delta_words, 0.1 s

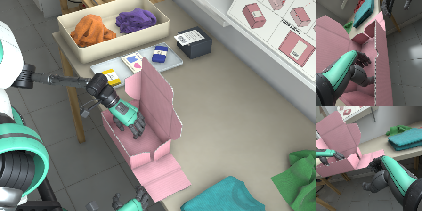R -89 1085 702, -13 46 88, 96 -18 23, 50, tips 15 15 124, 21 79 125, 4 79 125, -13 80 122, -27 82 109. L -98 1072 950, 10 98 16, -84 0 54, 45, tips 15 -18 124, 21 -78 125, 4 -77 125, -13 -77 122, -28 -79 109. Base. Camera 1871, 1 70 71, 100 -1 0

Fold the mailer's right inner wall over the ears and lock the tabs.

R right 12 down 27 away 9 tipaway 4 open 1t500500500i500500500m500500500r500500500l500500500 L left 4 down 10 tipaway 1 tipleft 2 close 1t500499500i502502500r500500500l500500500 B500500500
